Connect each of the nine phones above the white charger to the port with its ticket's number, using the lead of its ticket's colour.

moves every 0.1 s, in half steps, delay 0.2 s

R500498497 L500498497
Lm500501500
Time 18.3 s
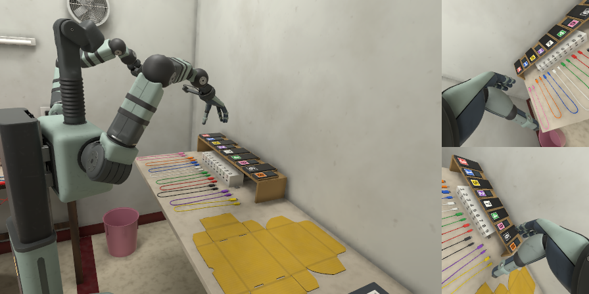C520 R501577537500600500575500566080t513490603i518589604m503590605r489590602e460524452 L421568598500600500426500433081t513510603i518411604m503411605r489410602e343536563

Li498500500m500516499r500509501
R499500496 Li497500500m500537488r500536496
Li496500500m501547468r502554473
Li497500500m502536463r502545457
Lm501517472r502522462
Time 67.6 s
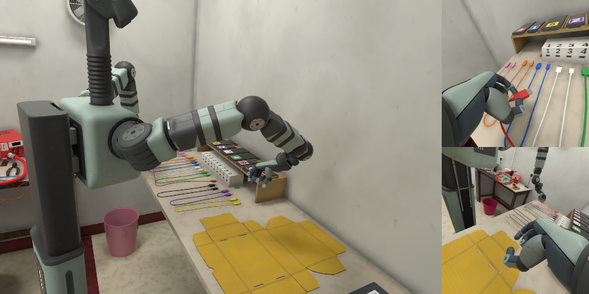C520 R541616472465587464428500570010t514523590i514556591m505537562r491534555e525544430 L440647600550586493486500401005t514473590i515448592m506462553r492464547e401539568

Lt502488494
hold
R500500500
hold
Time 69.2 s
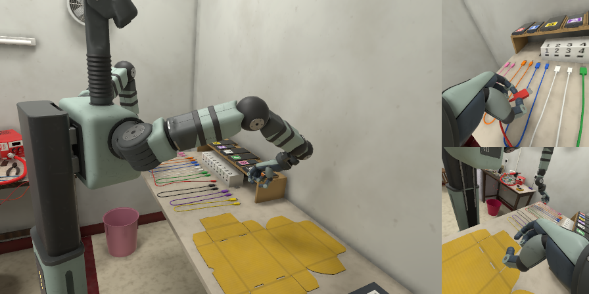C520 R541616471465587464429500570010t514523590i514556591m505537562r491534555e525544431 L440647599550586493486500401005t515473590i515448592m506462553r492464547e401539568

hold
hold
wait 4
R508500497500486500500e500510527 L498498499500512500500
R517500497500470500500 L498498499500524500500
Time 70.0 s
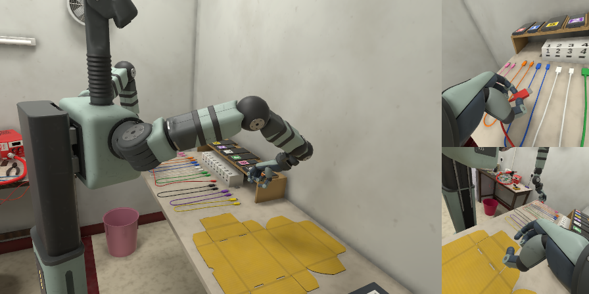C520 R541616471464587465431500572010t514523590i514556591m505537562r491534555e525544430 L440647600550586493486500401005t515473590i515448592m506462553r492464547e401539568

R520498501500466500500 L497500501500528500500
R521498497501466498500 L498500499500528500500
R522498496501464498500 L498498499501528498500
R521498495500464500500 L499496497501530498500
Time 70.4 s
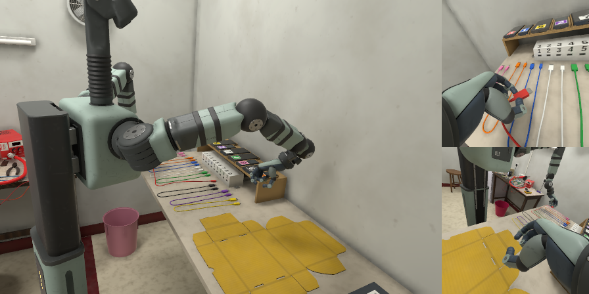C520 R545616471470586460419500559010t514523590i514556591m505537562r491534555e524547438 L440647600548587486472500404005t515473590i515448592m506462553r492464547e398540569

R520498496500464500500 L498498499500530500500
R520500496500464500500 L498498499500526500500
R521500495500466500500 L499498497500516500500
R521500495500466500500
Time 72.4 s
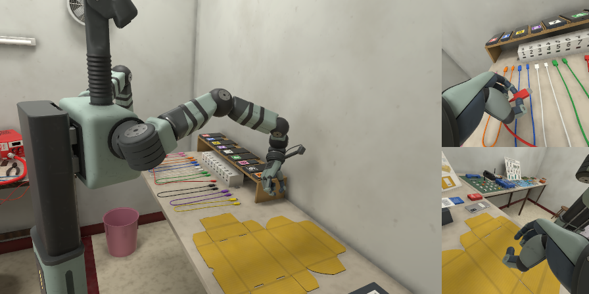C520 R558617459534586463427500432010t514523590i514556591m505537562r491534555e503547475 L439647599542587473446500416005t515473590i515449592m506462553r492464547e396543571

R501500494
hold
hold
hold
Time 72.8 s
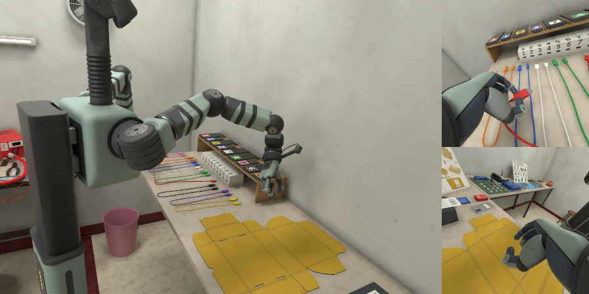C520 R557617458536587465431500427010t514523590i514556591m505537562r491534555e498549480 L439647599542587473446500416005t515473590i515449592m506462553r492464547e396543571

R497498496
R496498496 L496498498
hold
hold
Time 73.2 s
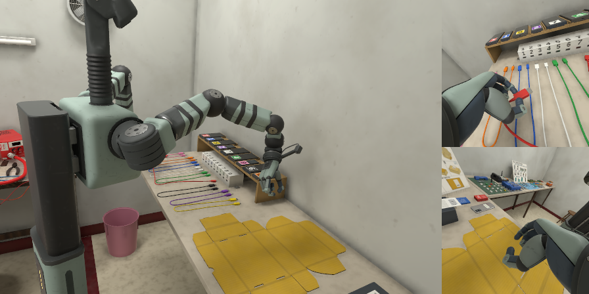C520 R557616458536586465431500428010t514523590i514556591m505537562r491534555e498549480 L439647599542586473446500416005t515473590i515448592m506462553r492464547e396543571

L501498498
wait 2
L502498496
L504498496 B500500502
L505498494500502500500 B500500503
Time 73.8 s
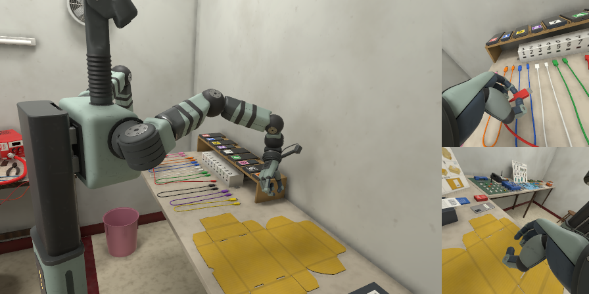C520 R557616458536586465431500428010t514523590i514556591m505537562r491534555e497549481 L439647600542586473446500416005t515473590i515449592m506462553r492464547e395544571

L507498495 B500501504
L512498495500502500500 B500501505
L514498494500504500500 B501501507
L518498491 B501501508
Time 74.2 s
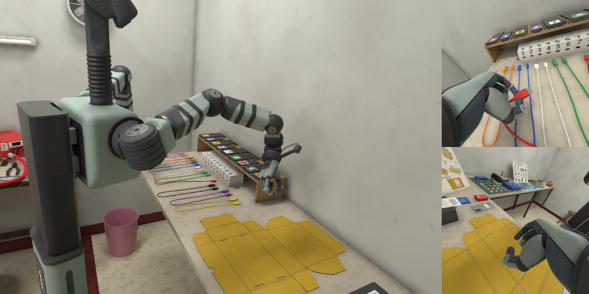C520 R557616459536586465432500427010t514523590i514556591m505537562r491534555e497549481 L439647599542587472446500416005t515473590i515449592m506462553r492464547e395544571

L521498491502504501500 B501501509
L522498489502504501500 B500501510
L523498487500504500500 B500501511
L526498487500506500500 B501501512
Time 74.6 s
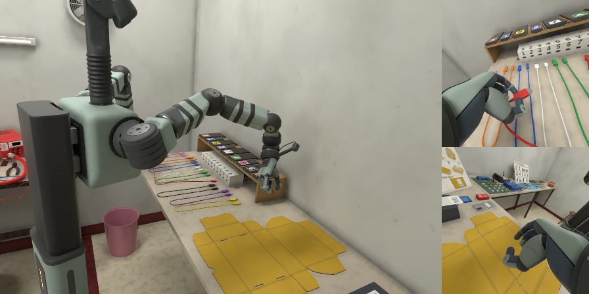C520 R556616463537586466433500426010t514523590i514556591m505537562r491534555e496549484 L440647600542587473445500416005t515473590i515449592m506462553r492464547e395544571

L527498488500506500500 B501502513
L532498488500506500500 B501502514
L533498487500506500500 B501502515
L535498484501506498500 B501502517
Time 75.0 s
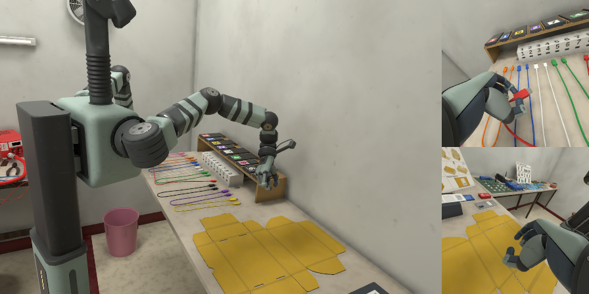C520 R556616469539586468436500423010t514523590i514556591m505537562r491534555e495549488 L440647599542587473445500416005t515473590i515449592m506462553r492464547e394544570

L536498484501508498500 B501502518
L539498484500508500500 B501502518
L542498484500508500500 B501502518
L544498482500508500500 B501502519
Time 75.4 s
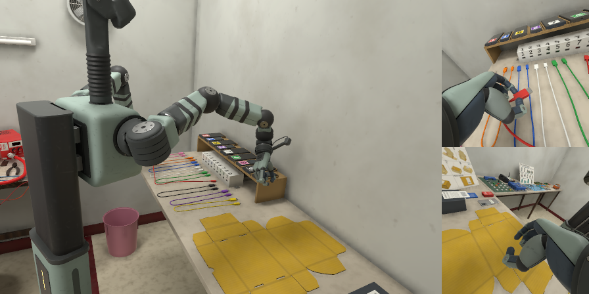C520 R554616478540586470440500420010t514523590i514556591m505537562r491534555e492549493 L440647599542587473445500417005t515473590i515449592m506462553r492464547e392544570

L544498482500508500500 B501503521
L546498481500508500500 B501503521
L544498481500508500500 B501503522
L548498481500510500500 B501502522
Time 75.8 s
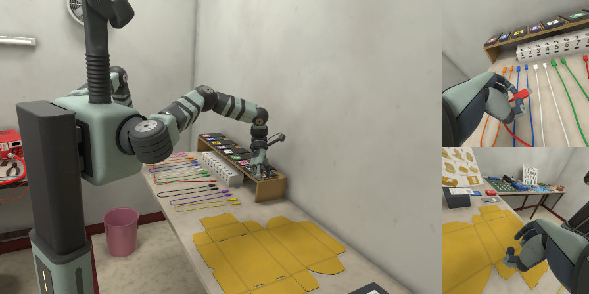C520 R552616487542587472445500417010t514523590i514556591m505537562r491534555e489549499 L441647599542586472445500417005t515473590i515449592m506462553r492464547e391544569

L550498479500510500500 B501502523
L551498480500510500500 B501503523
L552498479500510500500 B501503523
L550498480500510500500 B501503524
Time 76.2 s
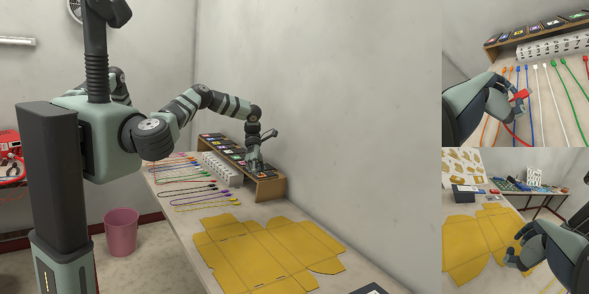C520 R549616498544586475451500413010t514523590i514556591m505537562r491534555e486549506 L441647599542586472445500417005t515473590i515448592m506462553r492464547e389545567

L550498478501510499500 B502503524
L552498478503510500500 B502503524
L554498480501510501500 B501503524
L554498478500510500500 B501503525
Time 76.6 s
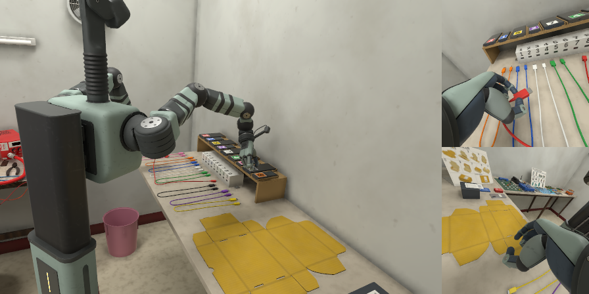C520 R544616510545586478457500410010t514523590i514556591m505537562r491534555e481549513 L441647599542586472444500417005t515473590i515449592m506462553r492464547e387546566

L552498477500510500500 B501503525
L552498478500510500500 B501503525
L553498479500510500500 B501503524
L552498478500510500500 B502503524
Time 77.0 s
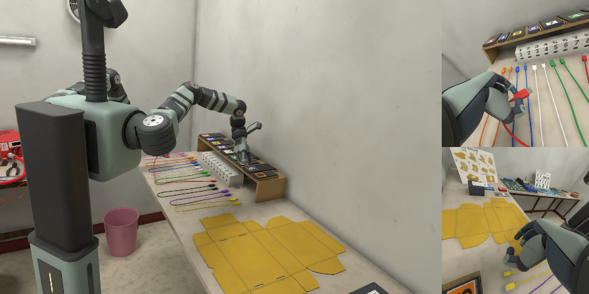C520 R539616522547586482464500407010t514523590i514556591m505537562r491534555e475549520 L442647599541587472444500417005t515473590i515449592m506462553r492464547e385547564

L551498480500510500500 B502503524
L550498480500510500500 B501503524
L549500479500510500500 B501503523
L549498480502510499500 B501502523
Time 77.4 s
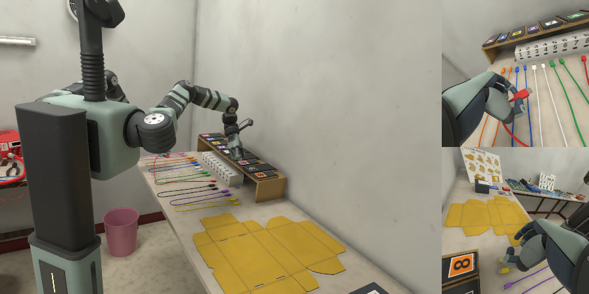C520 R534616531548587485471500404010t514523590i514556591m505537562r491534555e470549526 L442647599541587472444500417005t515473590i515449592m506462553r492464547e383549562

L549498479502508499500 B501502523
L547498481500508500500 B501503522
L547498480500510500500 B502503521
L543498483500508500500 B502502521
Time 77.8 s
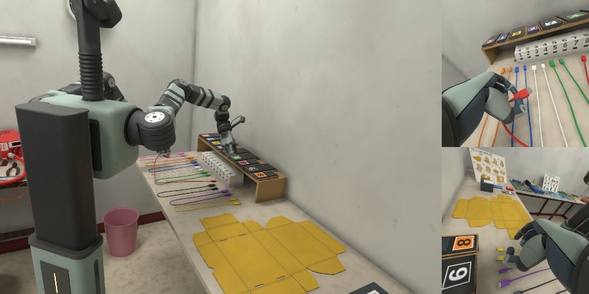C520 R527616543549586489478500402010t514523590i514556591m505537562r491534555e464549532 L442647599541587472444500417005t515473590i515448592m506462553r492464547e381551559

L541498483500508500500 B501502520
L540498482500508500500 B501503519
L538498482500508500500 B501503519
R498498496 L538498482500508500500 B501502518
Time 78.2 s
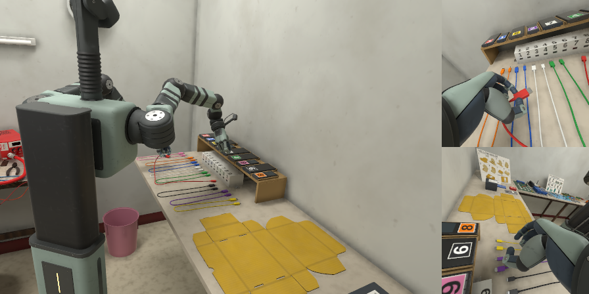C520 R521616551549586492484500401010t514523590i514556591m505537562r491534555e458549536 L443647599541587472444500417005t515473590i515448592m506462553r492464547e379553557

L536498486502506499500t502488494 B501502517
L533498486502506499500 B501502516
L531498485500506500500 B500501515
L529498487500506500500 B500501514
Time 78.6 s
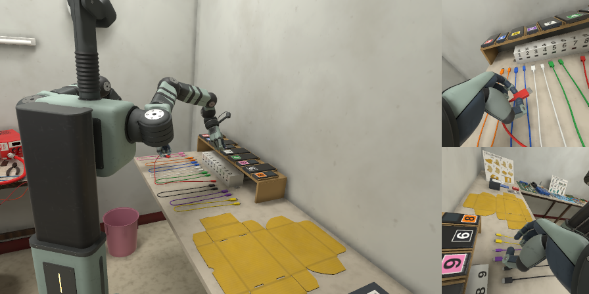C520 R515616558550586495490500401010t514523590i514556591m505537562r491534555e453549540 L443647599541587472443500418005t515473590i515449592m506462553r492464547e378555556

L527498486500506500500 B501502513
L525498487499506498500 B501502511
L520500491 B501501510
L519498492500504500500 B501501510
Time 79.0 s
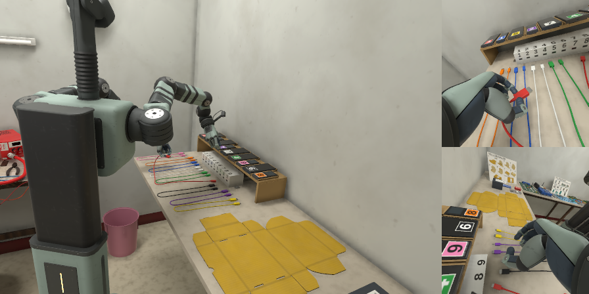C520 R509617564550587497495500400010t514523590i514556591m505537562r491534555e449549543 L443647598541587472443500418005t516473590i515449592m506462553r492464547e376556554

L518498491 B500501509
L515498490500502500500 B500501507
L512498491500502500500 B500501506
L509498495 B500501505
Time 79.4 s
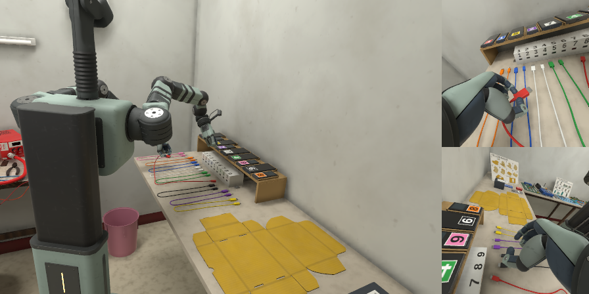C520 R506617568550587499498500400010t514523590i514556591m505537562r491534555e446549545 L443647599541587471443500418005t516473590i515449592m506462553r492464547e375558553

L505498496500502500500 B500500504
L503498497
B500500501
hold
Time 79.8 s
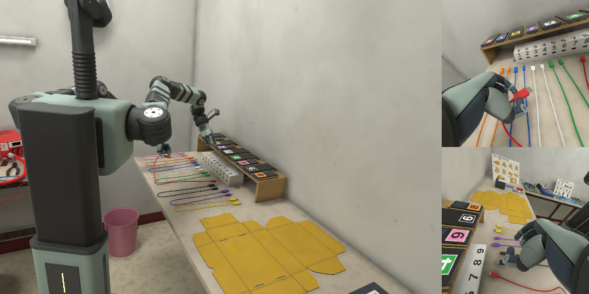C520 R504616569550587499499500400010t514523590i514556591m505537562r491534555e444549545 L443647598541587471444500417005t516473590i515449592m506462553r492464547e375559552

hold
hold
hold
hold
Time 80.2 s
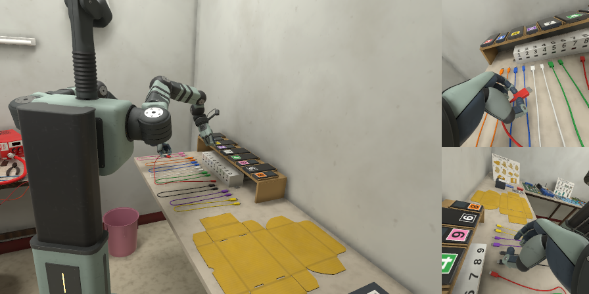C520 R504617569550587499499500400010t514523590i514556591m505537562r491534555e444549545 L443647599541587471443500418005t516473590i515449592m506462553r492464547e375559552

R497502499500516500500
R497506499500532500500
R500506500500536500500
R498506501500536500500
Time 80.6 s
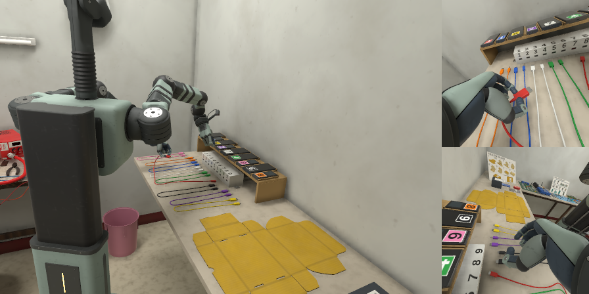C520 R503617569550586495491500400010t514523590i514556591m505537562r491534555e448548546 L443647599541587471443500418005t516473590i515449592m506462553r492464547e375559552

R496504501500538500500
R496504499500538500500
R496506499500538500500 L497498497
R496506499500536500500
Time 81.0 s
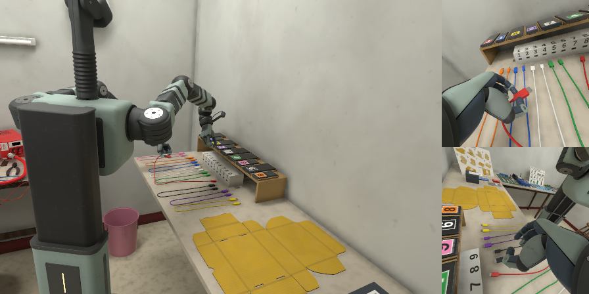C520 R503618570546587481463500407010t514523590i514556591m505537562r491534555e466546544 L443647599541587471443500418005t516473590i515449592m506462553r492464547e375559552

R497506499500536500500
R497506499499536498500
R498506501501536497500
R498506501502538499500
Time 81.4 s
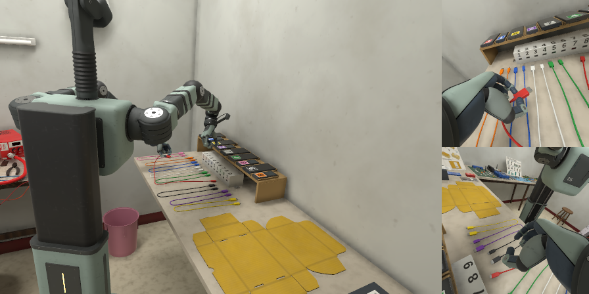C520 R503620570539587469438499421010t514523590i514556591m505537562r491534555e477550542 L443647599541587471443500418005t516473590i515449592m506462553r492464547e375559552

R497506499500538500500
R497506499500536500500
R497506499500536500500
R497506499500536500500
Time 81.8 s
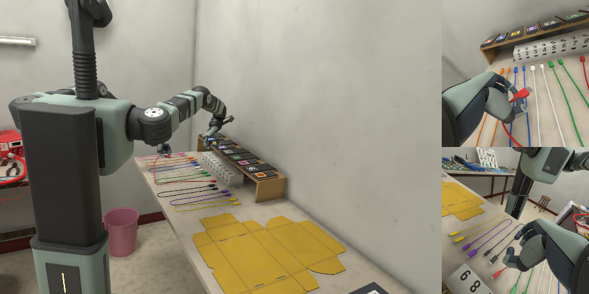C520 R503622570529586459418500443010t514523590i514556591m505537562r491534555e485555540 L443647598541587471443500418005t516473590i515449592m506462553r492464547e375559552

R497504497502536499500
R497504497502538499500 Lt499487493
R497504497500538500500
R499506496499536498500
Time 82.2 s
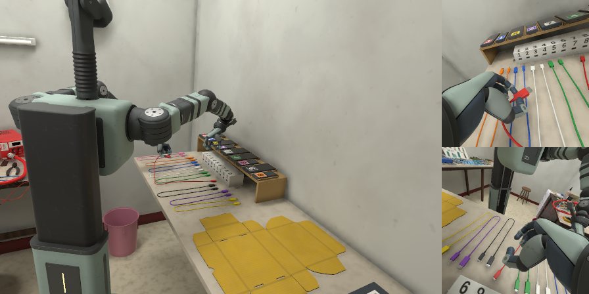C520 R502623571518587453407500464010t514523590i514556591m505537562r491534555e491558538 L443647599541587471443500418005t516473590i515449592m506462553r492464547e375559552

R497506499499536498500
R497506499500538500500
R497506497502538499500
R497504497502536499500
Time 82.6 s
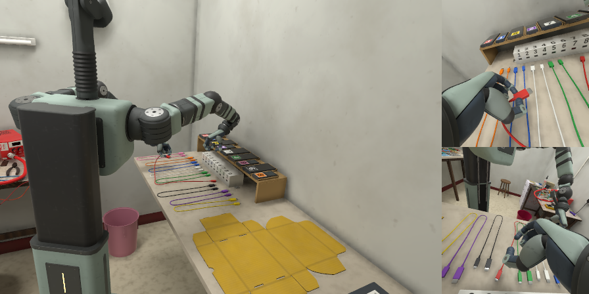C520 R502625571502586450400500496010t514523590i514556591m505537562r491534555e496558534 L443647598541587471443500418005t515473590i515449592m506462553r492464547e375559552

R497502497500536500500
R499504496500536500500
R499504496502538499500
R497506497502538499500
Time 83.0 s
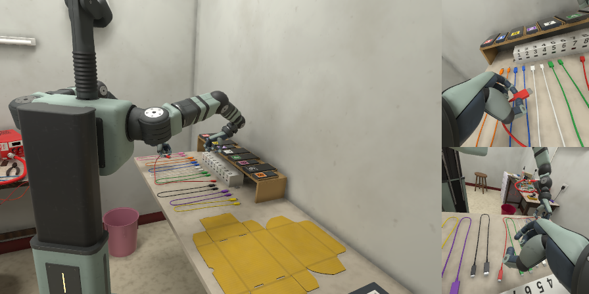C520 R502626571488586451403500524010t514523590i514556591m505537562r491534555e503557528 L443647598541587471443500418005t515473590i515448592m506462553r492464547e375559552

R497504497500536500500
R497504497500536500500
R497504497500538500500
R497504497502538499500
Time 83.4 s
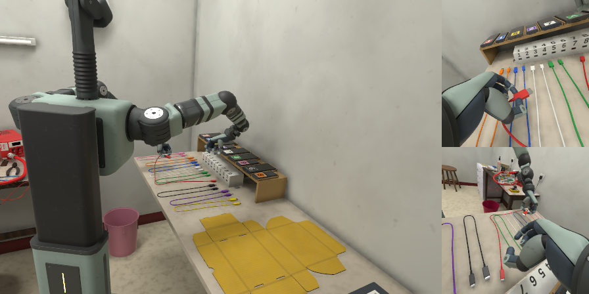C520 R502628571475586457414500551010t514523590i514556591m505537562r491534555e510555520 L443647598541587471443500418005t514473590i515448592m506462553r492464547e375559552

R497506497502536499500
R497504497500536500500e528516456
R496504495500538500500
R498506494500538500500 Lt502488494
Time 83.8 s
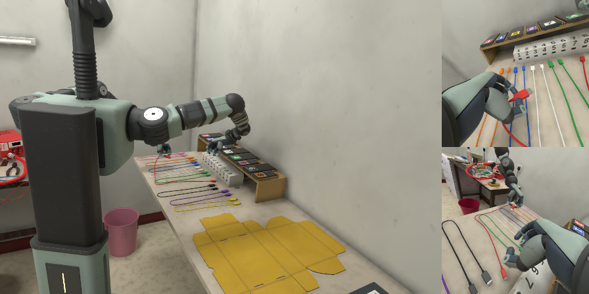C520 R501629571465587465429500571010t514523590i514556591m505537562r491534555e517555510 L443647598541587471443500418005t514473590i515448592m506462553r492464547e375559552

R499504496500536500500
R497504497500536500500
R495504498502538499500
R496504495502538499500
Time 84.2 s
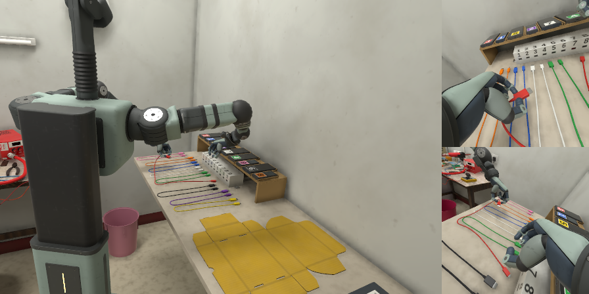C520 R501631571455586477455500589010t514523590i514556591m505537562r491534555e523559498 L443647598541587471443500418005t515473590i515449592m506462553r492464547e375559552

R496504495500536500500
R497504497500536500500
R497506497500538500500
R496506495500538500500
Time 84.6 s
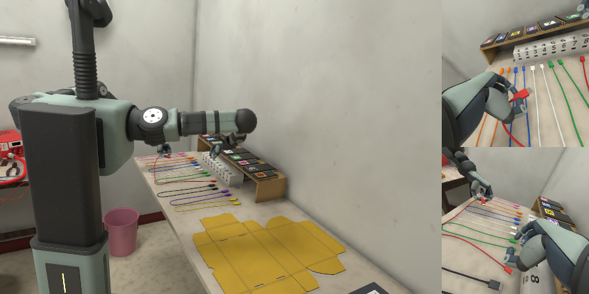C520 R501632571451587490479500598010t514523590i514556591m505537562r491534555e526564487 L443647598541587471443500418005t515473590i515449592m506462553r492464547e375559552

R496504495499538498500
R497504497501536497500
R496506495500536500500
R496504495500538500500
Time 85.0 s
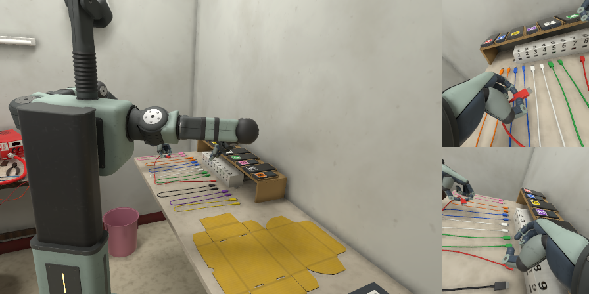C520 R501634571451587506512500599010t514523590i514556591m505537562r491534555e527570478 L443647598541587471443500418005t515473590i515449592m506462553r492464547e375559552

R497504497500538500500
R495504498500536500500
R494506496500536500500
R496506495500538500500
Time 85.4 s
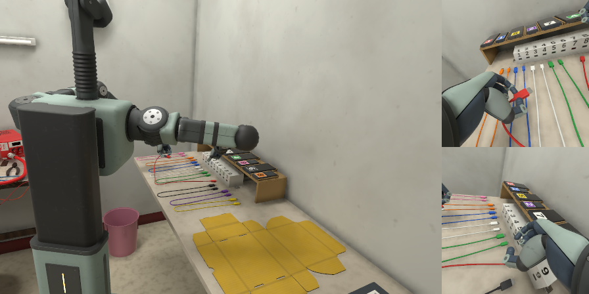C520 R500636571454587519539500592010t514523590i514556591m505537562r491534555e527574473 L443647598541587471443500418005t515473590i515449592m506462553r492464547e375559552

R496506495500538500500
R496506495499538498500
R497506497499538498500
R495504498502536499500
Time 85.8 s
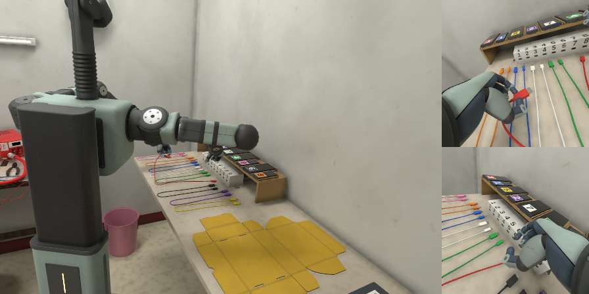C520 R500638571461587532564500577010t514523590i514556591m505537562r491534555e527574473 L443647598541587471443500418005t515473590i515449592m506462553r492464547e375559552

R494506496500536500500
R496506495498538501500e489458574
R497506497500538500500
R497506497500538500500
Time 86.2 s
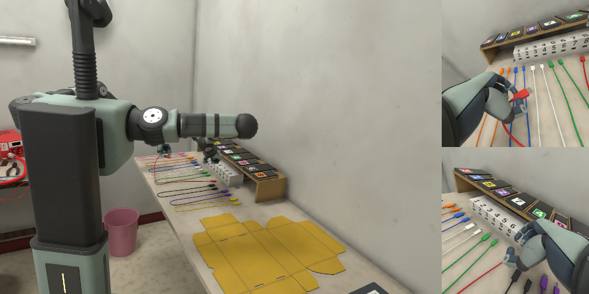C520 R500639571472587541583500556010t514523590i514556591m505537562r491534555e527567483 L443647598541587471443500418005t515473590i515449592m506462553r492464547e375559552

R497504499499538498500
R497504499500540500500
R497506497500540500500
R497506497500540500500e428478599
